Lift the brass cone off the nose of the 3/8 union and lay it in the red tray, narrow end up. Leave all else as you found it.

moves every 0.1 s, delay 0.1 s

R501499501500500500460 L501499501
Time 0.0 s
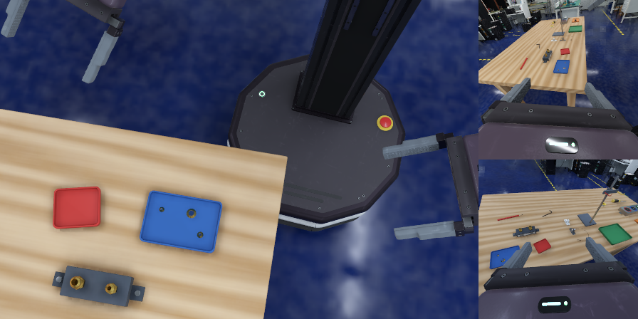C574 R436659331451550429413481546110e437563403 L552675288408539493501520598110e673598303

R502503495500500499460
R505510487501500498460
R508517477502500497500
R510521470503500497460 L500500500
R512524465503499496460
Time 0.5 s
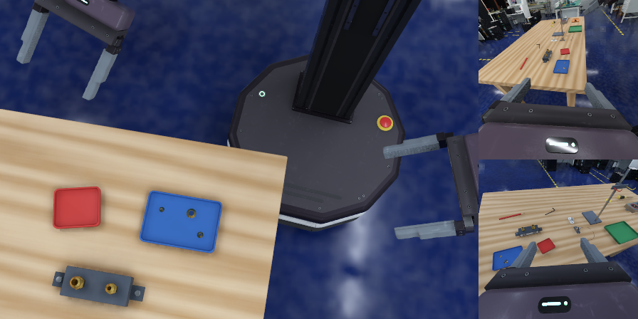C574 R439666321453554430413483546075e433572399 L552674288408539493501520598110e673597303

R514526462503499496460
R515526462503500496462
R516526461503500495500
R515526461503500495500
R515526461503499495500
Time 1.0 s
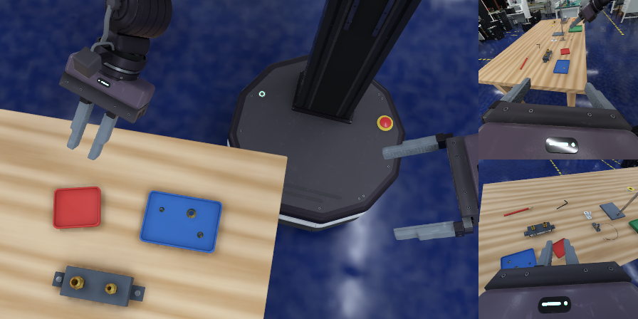C574 R446681299458561433411488545022e429589385 L552675288408539493501520598110e673597303

R514526463503499495500
R513525465503500495500
R511523467503500495500
R509522470504499495500
R507520473504499495500e503511475
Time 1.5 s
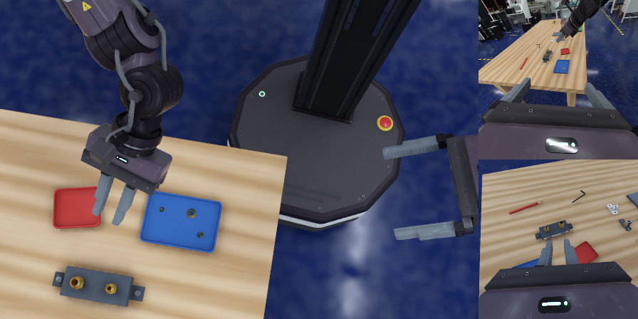C574 R452695279464568436410494543022e429601371 L552675288408539493501520598110e673597303

R505518477503499495500
R503516480503500495500
R502515484503500496500
R501513487502499496500
R499510490502499497500
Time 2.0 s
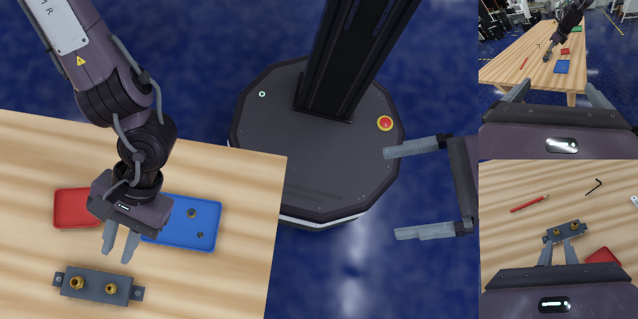C574 R454704268471574440409499542022e432606361 L552675288408539493501520598110e673597303

R498507493501500498500
R499504496
R500502499
R500500500
hold
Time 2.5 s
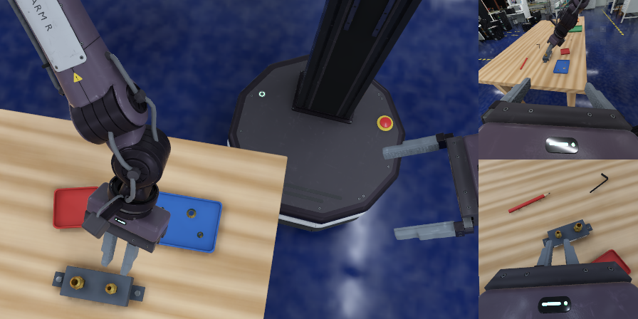C574 R453706266472576441409500542022e433608359 L552675288408539493501520598110e673597303

hold
hold
hold
R501499501
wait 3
R498503495
R495508489
R493509487
R494508488
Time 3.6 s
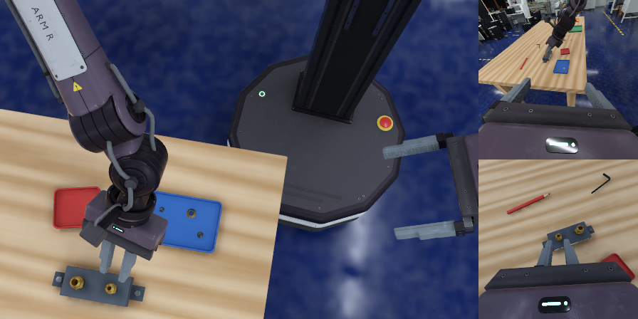C574 R451709262472576441409500542022e434610356 L552675288408539493501520598110e673597303

R495506490
R496505492
R497504494
R498503495
R498502497
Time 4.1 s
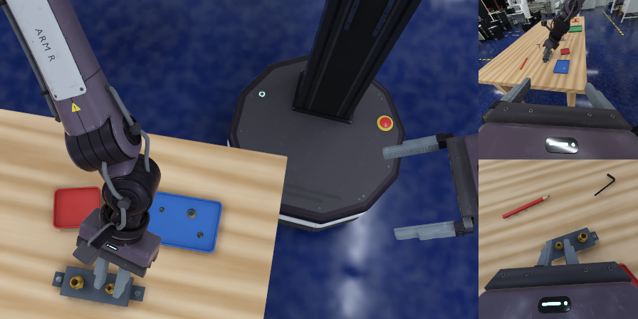C574 R449713257472576441409500542022e436612353 L552675288408539493501520598110e673597303

R499501498
hold
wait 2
R500499501500500500497
R500499501500500500496
hold
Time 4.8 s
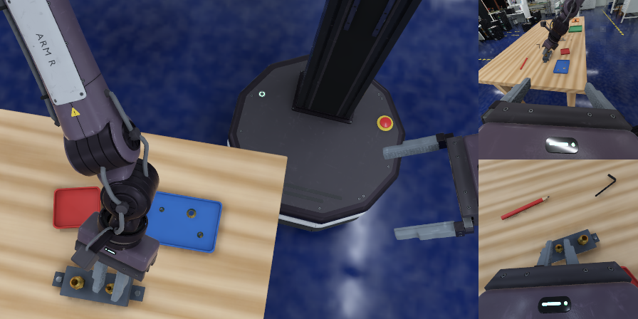C574 R448713256472576441409500542022e436613352 L552675288408539493501520598110e673597303

R501500501500500500497
hold
R501499501500500500497
hold
hold
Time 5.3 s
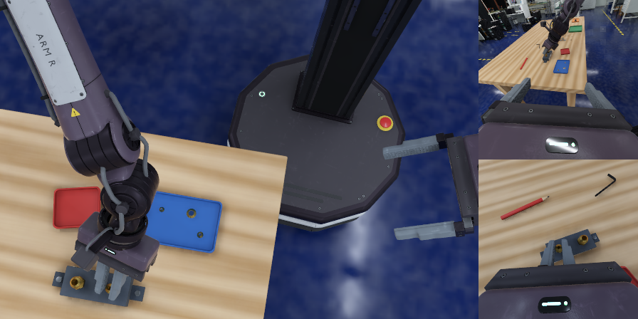C574 R448713256472576441409500542014e436613352 L552675288408539493501520598110e673597303

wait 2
R500498501
R500497501
R500496501
R500495501
R500491502
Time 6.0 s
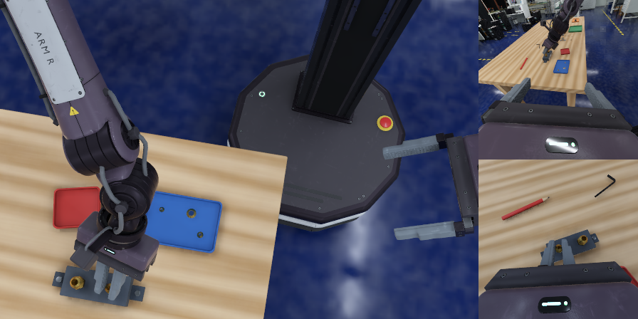C574 R448712256472576441409500542014e436612353 L552675288408539493501520598110e673597303

R498488505
R494486512500501500500
R491485520500503500500
R486489528500504500500
R482495535501504500500
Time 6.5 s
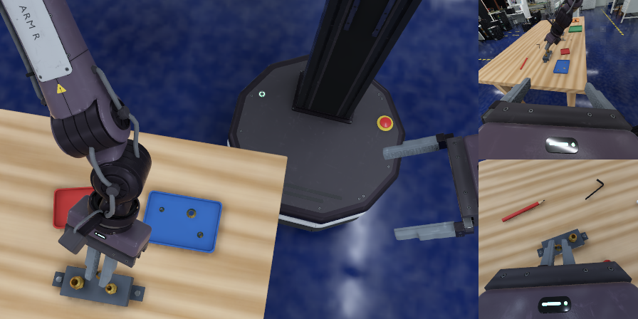C574 R444705264470576442411500546014e432606360 L552675288408539493501520598110e673597303

R479502541501505500500
R478507543501505499500
R480513540501505499500
R484515533500505500500
R488517525500505500500
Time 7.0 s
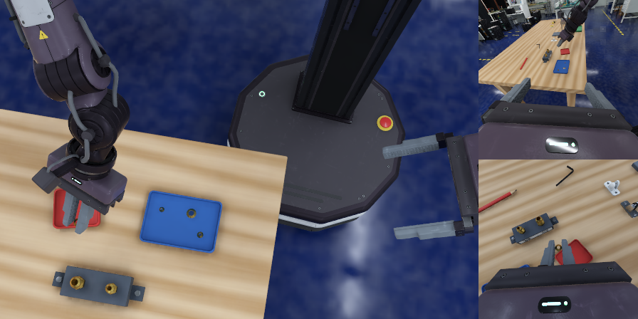C574 R433710285466577446416500554014e429601372 L552675288408539493501520598110e673597303

R491517519501504500500
R495514512500503500500
R498510507
R499505504
hold
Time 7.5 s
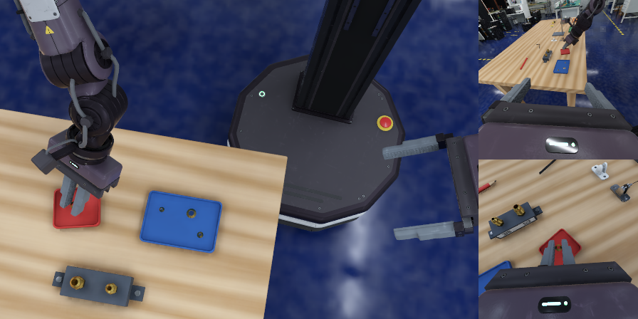C574 R430717291464577448418500558014e430603372 L552675288408539493501520598110e673597303

hold
hold
R501504500
R501509500
R501509501 L501500501
R500507501
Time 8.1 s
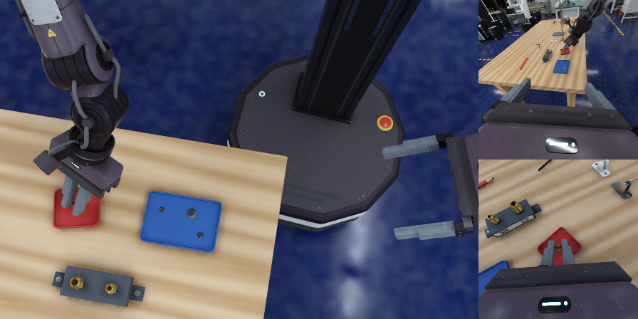C574 R430720291464577448418500557014e431606371 L552675288408539493501520598110e673597303

R500505501
R501503501
R501501501
hold
hold
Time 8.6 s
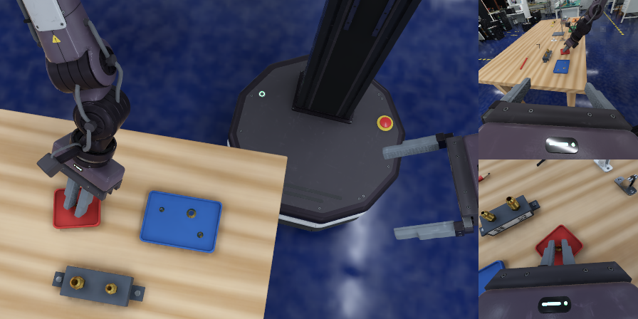C574 R430722291464577448418500557014e431607370 L552675288408539493501520598110e673597303

R500499501500500500512
hold
hold
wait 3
R501498501
R501493501
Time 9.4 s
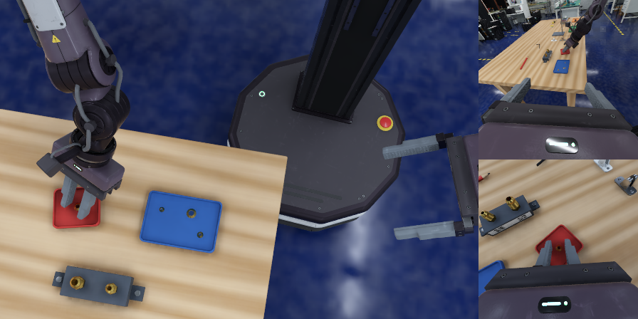C574 R430722291464577448418500558026e431607370 L552675288408539493501520598110e673597303

R501486501
R503477503
R505470506
R507465510
R508464512
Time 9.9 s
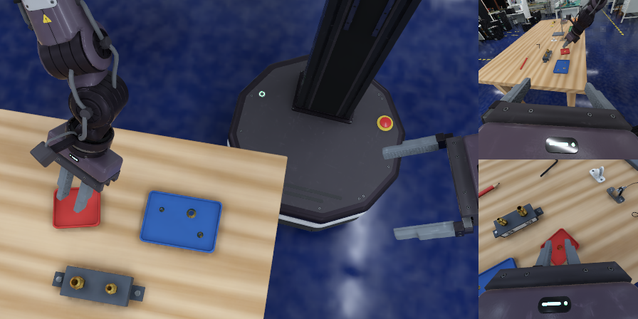C574 R432709294464577448418500558026e429598377 L552675288408539493501520598110e673597303

R508471511
R507480509
R504489505
hold
hold
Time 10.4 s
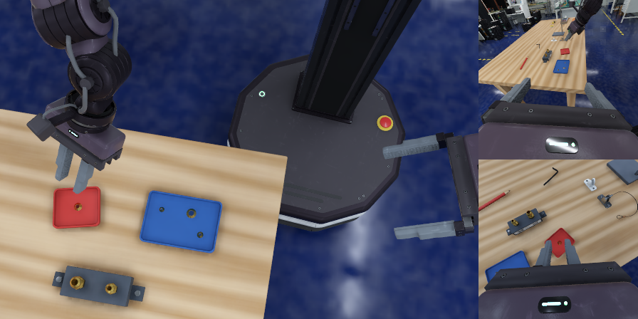C574 R435699297464577448418500558026e428591382 L552675288408539493501520598110e673597303

hold
hold
hold
hold
hold
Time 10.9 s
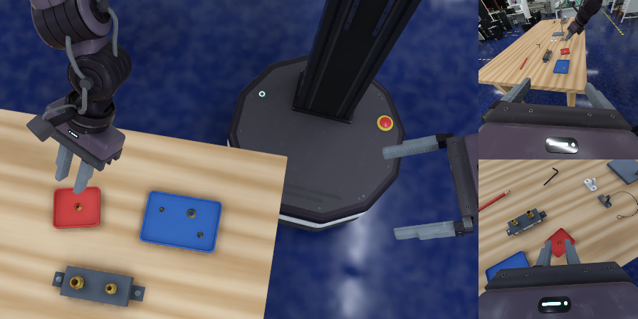C574 R434700297464577448418500558026e428591382 L552675288408539493501520598110e673597303

hold
hold
hold
hold
hold
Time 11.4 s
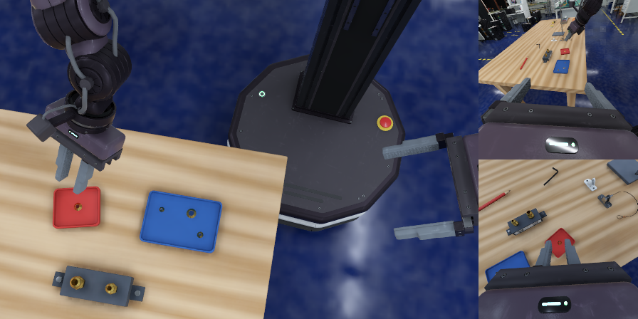C574 R434700297464577448418500558026e428591382 L552675288408539493501520598110e673597303

done
